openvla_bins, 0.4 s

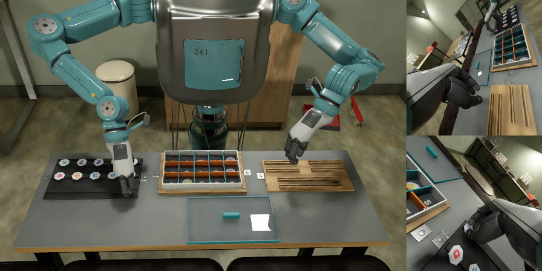R -204 141 994, -1 76 65, 19 64 -74, 10, tips 16 37 123, 23 62 124, 6 62 125. L 248 51 960, -2 75 66, 75 -43 51, 12, tips 13 -33 124, 21 -61 125, 4 -61 125. Base. Camera 784, 1 -75 -66

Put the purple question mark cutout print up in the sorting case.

139 107 122 127 134 133 0 128 129 127 128 128 128 128 127 127 128 128 128 128 128 128 34 128 128 128 128 128 128 128 128 128 128 128 128
